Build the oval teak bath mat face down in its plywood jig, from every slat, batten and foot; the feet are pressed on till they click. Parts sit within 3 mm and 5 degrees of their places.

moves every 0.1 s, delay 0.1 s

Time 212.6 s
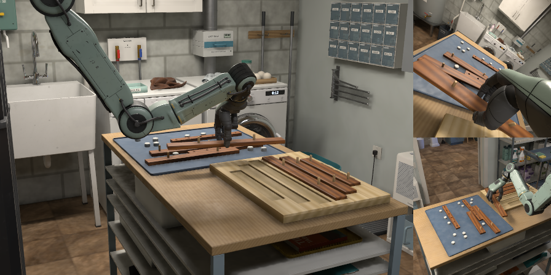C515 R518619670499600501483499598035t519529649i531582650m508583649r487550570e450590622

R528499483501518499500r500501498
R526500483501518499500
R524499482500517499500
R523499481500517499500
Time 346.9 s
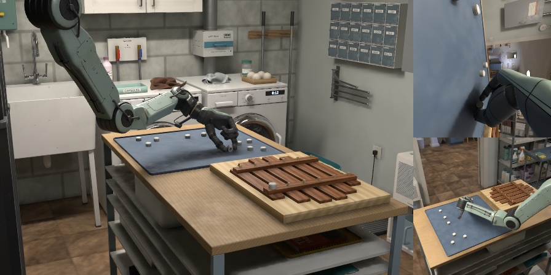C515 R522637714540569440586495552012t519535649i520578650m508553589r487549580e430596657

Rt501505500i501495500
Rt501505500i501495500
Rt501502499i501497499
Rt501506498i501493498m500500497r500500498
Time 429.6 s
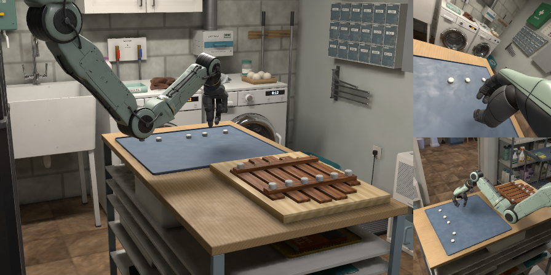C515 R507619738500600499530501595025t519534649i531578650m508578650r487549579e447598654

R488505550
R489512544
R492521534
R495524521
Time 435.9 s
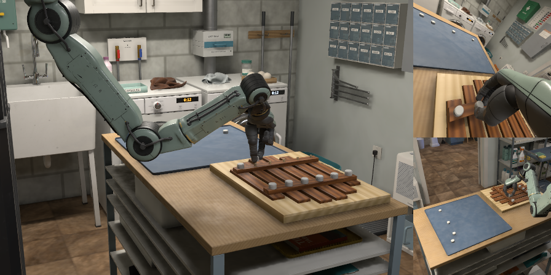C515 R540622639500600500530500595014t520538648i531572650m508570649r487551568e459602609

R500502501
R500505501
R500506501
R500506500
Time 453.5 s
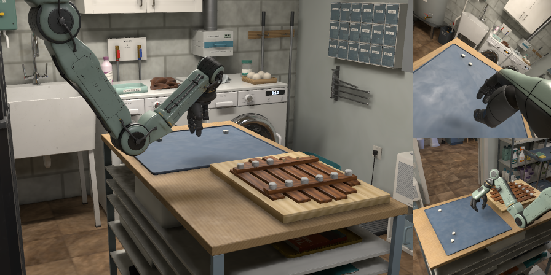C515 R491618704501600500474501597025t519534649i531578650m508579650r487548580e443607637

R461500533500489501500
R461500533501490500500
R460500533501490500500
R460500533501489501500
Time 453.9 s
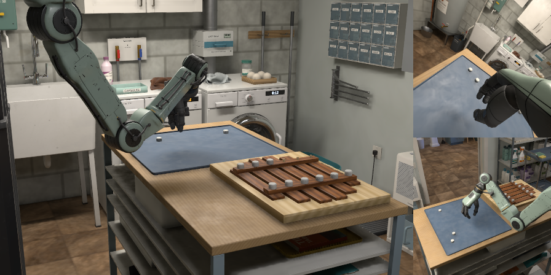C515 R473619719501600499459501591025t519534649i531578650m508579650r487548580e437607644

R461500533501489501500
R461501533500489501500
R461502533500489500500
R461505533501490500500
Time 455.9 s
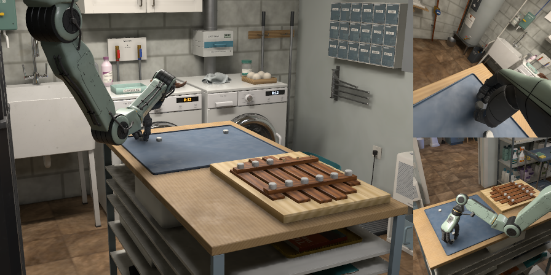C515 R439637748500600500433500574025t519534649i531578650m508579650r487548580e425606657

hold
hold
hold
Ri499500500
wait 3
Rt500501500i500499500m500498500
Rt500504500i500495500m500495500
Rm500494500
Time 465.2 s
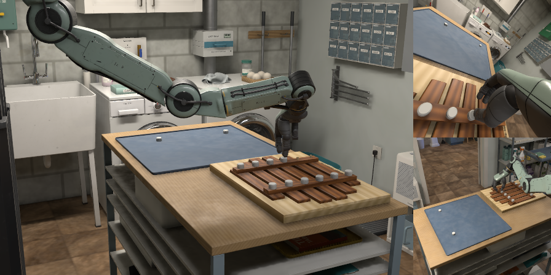C515 R564623656501600499497501600023t520536648i530578650m508578650r487548579e486573618

hold
Rt499496502
hold
Rt498495502
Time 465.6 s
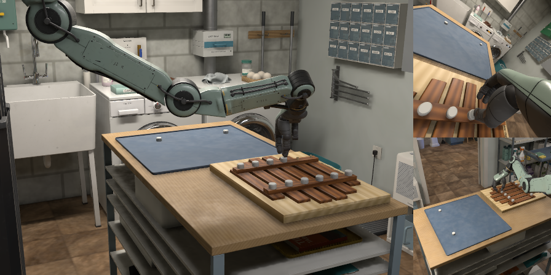C515 R564623656501600498497502600023t521536648i530578650m508578650r487548579e486573618

R499519500
R499509500t498495502
R494498505t498495502
R485488511t498495502
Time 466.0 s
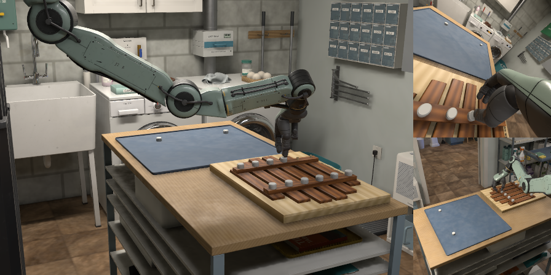C515 R564623656500600498496502600025t519534649i530578650m508578650r487548579e486574618

R473484520502498500500t500499500
R463490528501497500500t501502499
R459498533500496500500t501503499
R459501534500496501500
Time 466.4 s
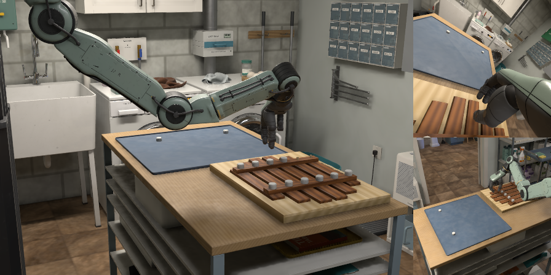C515 R551618667501600500494500600027t518532649i530578650m508578650r487548579e479583622

R460501534501496501500
R459501533501495501500
R459500533500496501500t501501500
R459500534500496501500
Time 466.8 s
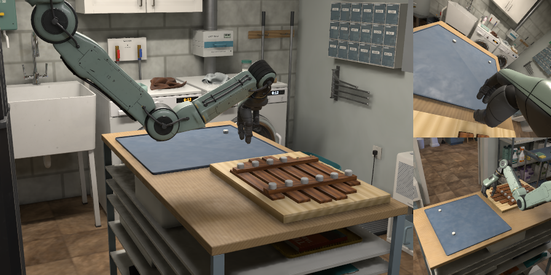C515 R533618682501600500487500599026t519533649i530578650m508578650r487548579e467593629

R460501534500496501500
R460501533500496501500
R459500533501496500500
R459500533501496500500
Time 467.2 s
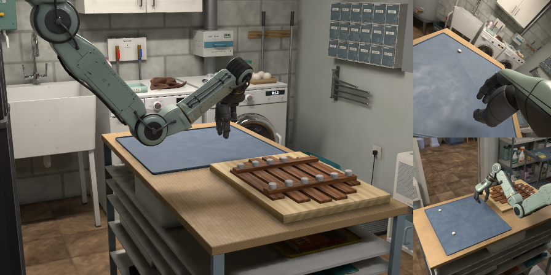C515 R515618697500600500481501598025t520534649i530578650m508578650r487548579e458599635

R459501533500496501500
R460501533500496501500
R461500533500496501500
R460500533501496501500
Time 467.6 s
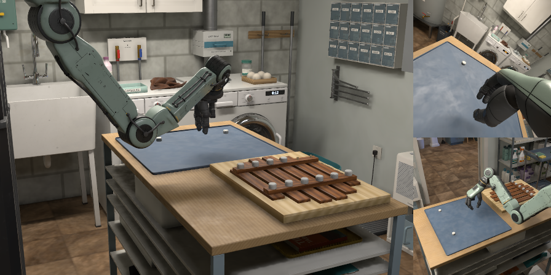C515 R497619712500600499475501597025t520534649i530578650m508578650r487548579e449603641

R459500533501496500500
R459500533500496500500
R460500533500496500500
R460500533501496501500
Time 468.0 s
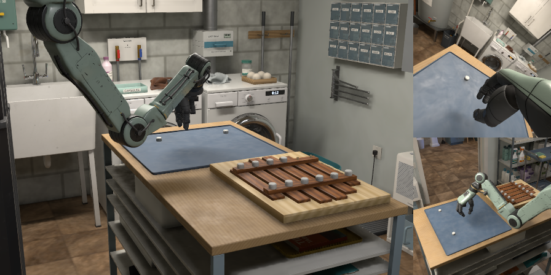C515 R479618727501600499469501595025t520534649i530578650m508578650r487548579e441604648

R460502533501496501500
R461506533501496500500
R465513528501497500500
R473522521
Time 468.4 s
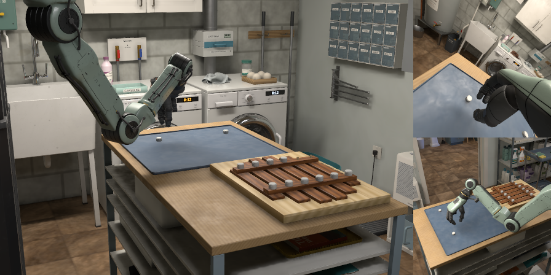C515 R461620742500600500463501593025t520534649i530578650m508578650r487548579e434604655

R484524513501499500500
R495519504
R500512500
hold
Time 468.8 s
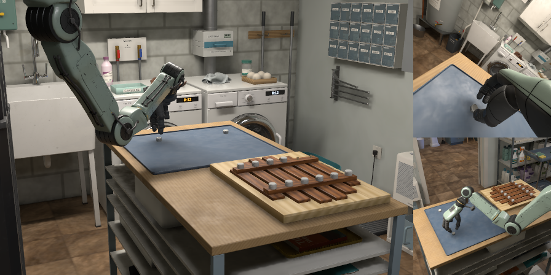C515 R455630747500600500462500593025t520534649i530578650m508578650r487548579e429606655

hold
hold
R500501500
R500505500
R500509500
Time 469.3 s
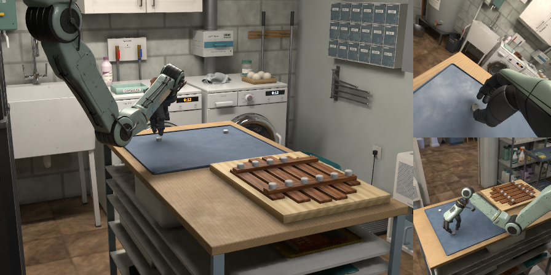C515 R455630747500600500462500593025t520534649i530578650m508578650r487548579e429606654

R500511501
R500512501
R500511500
R500509499
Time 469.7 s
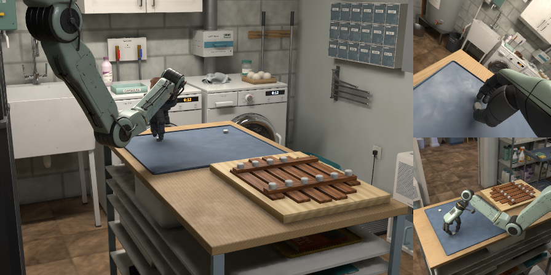C515 R455635747500600500462500593025t520534649i530578650m508578650r487548579e428607653

R500505499
hold
hold
Rt500502500i500499500m500499500
Rt500506500i500495500m500495500
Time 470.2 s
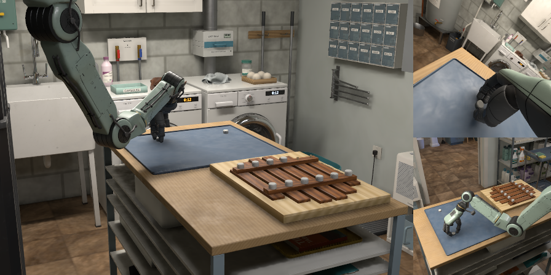C515 R455637747500600500462500593025t520535649i530578650m508578650r487548579e427607653

R500500500
Rt500506499i500495500m500495500
R500501501i500495500m500495500
Ri500499500m500499500
Rt500507498i500498499m500499499r500500499
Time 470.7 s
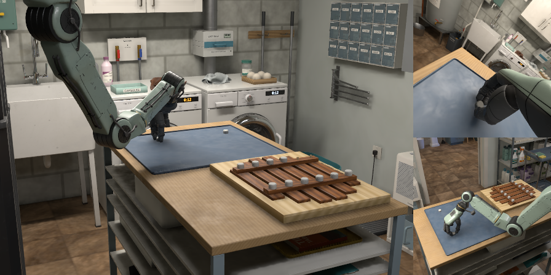C515 R455637747500600500462500593016t520538649i531573650m508573650r487548579e428607653

Rt501511497i499497498m499497498r500500496
R500499500t501512497i499496498
R500490500r500500496
R501479499t501509498m500496498r500500497
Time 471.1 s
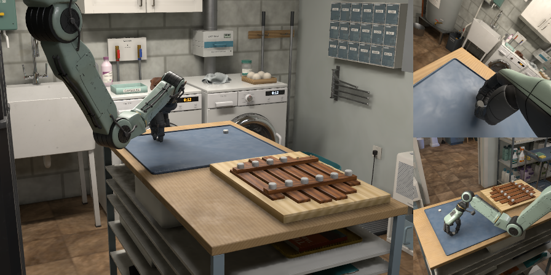C515 R455637747500600500462500593014t519541648i530574650m508573650r487548576e427607653

R508468494i499495499m500495498r500500497
R517462488500501501500r500501497
R528467480500503501500
R536477472499506500500r500501497
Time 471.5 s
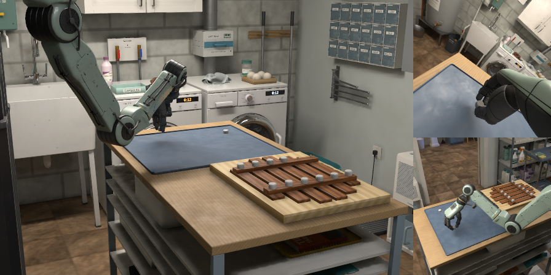C515 R459624745500600501463499593014t519541649i530574650m508573650r487549573e431605655

R541488468499507500500
R543494468499507500500m500496498r500501497
R543497468499507500500
R543497467500508500500
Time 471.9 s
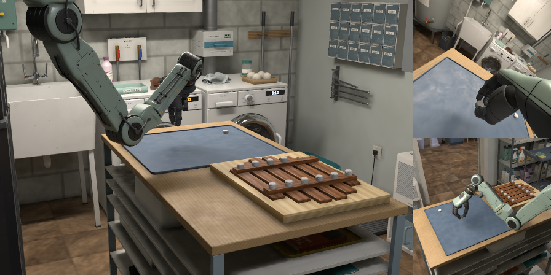C515 R476617731500600500472500596014t519541649i530574650m508573650r487550569e439604650

R543497467500508500500r500501499
R543498468499507500500
R543498468499507500500
R542498468499508499500
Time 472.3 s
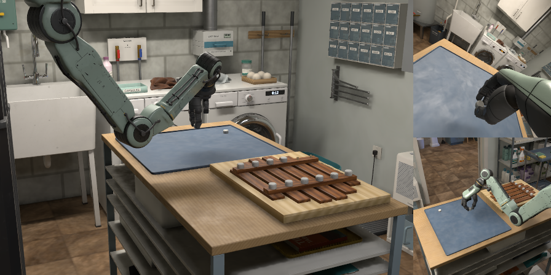C515 R495616716499600501484499599014t519541649i530574650m508573649r487551568e447603644

R542498468500508499500
R543497468500507499500
R543498468499507500500
R543498468499508500500
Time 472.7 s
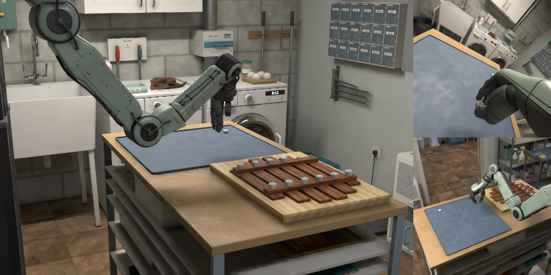C515 R514615702500600501495499600014t519541649i530574650m508573649r487551568e455600637

R542497468500508499500
R542497468500507499500
R542497467500507499500
R543497468499508499500
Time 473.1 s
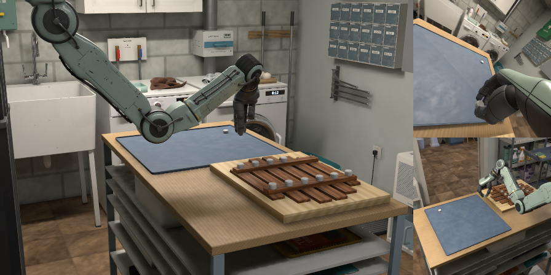C515 R534614687499600500507500600014t519541649i530574650m508573649r487551568e464595631

R543498468499508499500
R542498468500508499500
R542497468500507499500
R542497468500507499500
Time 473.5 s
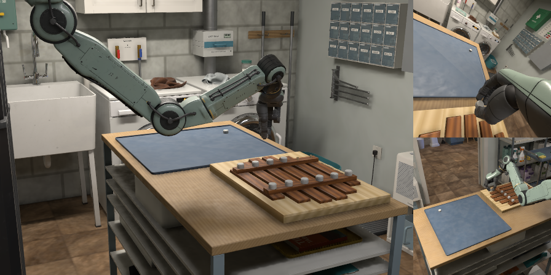C515 R553613672500600500519500598014t519541649i530574650m508573649r487551568e474587625

R540497470500507499500
R536498473500507499500
R528498480
R519498487499502499500
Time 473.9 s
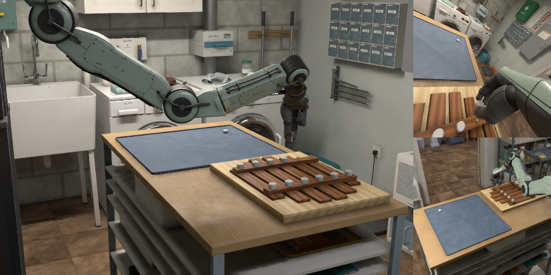C515 R570612658499600500529500596014t519541649i530574650m508573649r487551568e484576619

R509498494
R502499499500500499500
hold
hold
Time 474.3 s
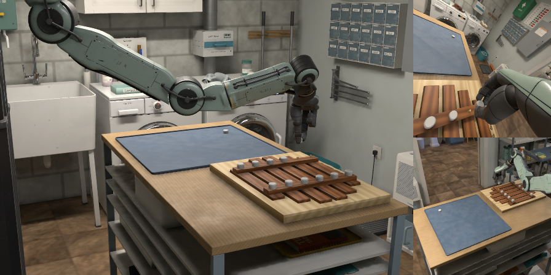C515 R576612655500600500531500595014t519541649i530574650m508573649r487551568e487571617

R500503501
R500509501e500509500
R499517500e500518500
R500520500e500521500
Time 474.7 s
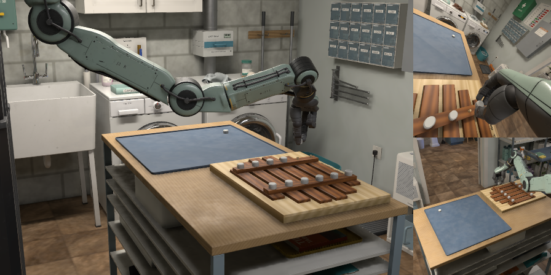C515 R576614655500600500531500595014t519541649i530574650m508573649r487551568e487573617

R501518500e501519500
R500513500e501515500
hold
hold
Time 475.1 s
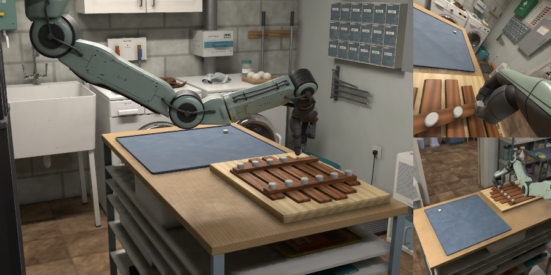C515 R576622655500600500531500595014t519541649i530574650m508573649r487551568e487581617

hold
hold
R500501500
R500502500
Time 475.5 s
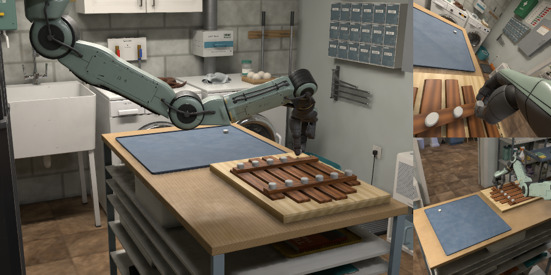C515 R576622655500600500531500595014t519541649i530574650m508573649r487551568e487582617

R499504499
R499506499
R499506500t500509497i499494498m500496499
R500506500
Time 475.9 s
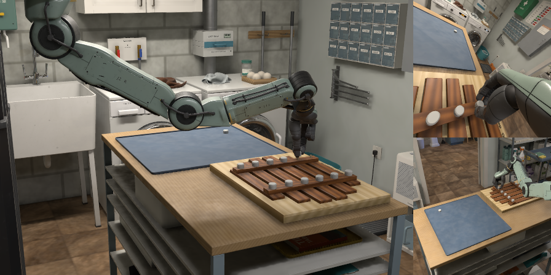C515 R575623654500600500531500595014t519541649i530574650m508573649r487551568e487582617

R500506500
R500505500
R500503500
hold
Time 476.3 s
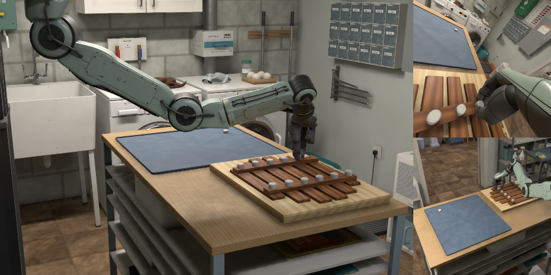C515 R575626654500600500531500595014t518541648i530573650m508573650r487551568e486583617

hold
Rt501506499i500496499m500497499
Rt500502500i500499500m500499500
Rt500499500i500501500m500501500
hold
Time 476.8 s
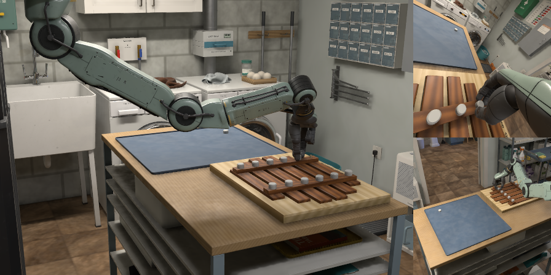C515 R575626654500600500531500595015t518540649i531573650m508573650r487551568e486583617

Ri500501500m500501500
Rt500499500i500501500m500501500
Rt500497500i500504500m500504500
Rt500496500m500504500
Rr500499502
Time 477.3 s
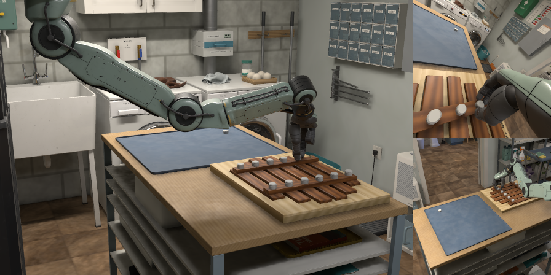C515 R575626654500600500531500595019t518538649i531576650m508576650r487551568e486583617

Rt501498500m500501500r500498506
R500498500r500499506
R500489500r500499507
R501483503r500499506
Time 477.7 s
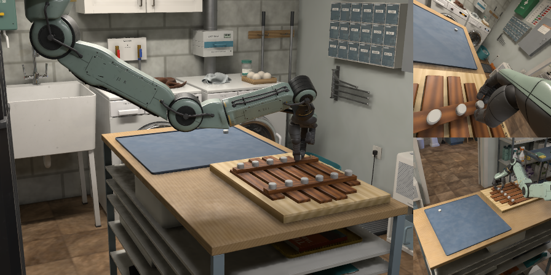C515 R575626654500600500531500595025t519535649i531578650m508579650r487550573e486583617

R505488513r500499505
R509497521
R507504515
R502508505r500500501
